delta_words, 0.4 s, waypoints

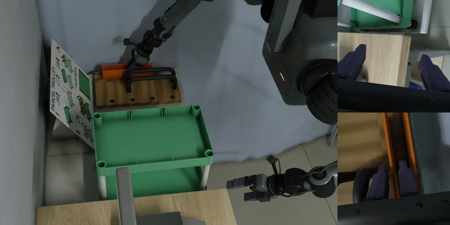R -103 1477 1601, -52 85 -8, -15 0 99, 22. L 314 1333 871, -71 66 24, 69 72 4, 94. Base. Camera 1519, 4 74 67, 100 -6 0

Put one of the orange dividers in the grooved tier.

R right 0 tipaway 0 close 22 L right 0 tipaway 0 B500500500
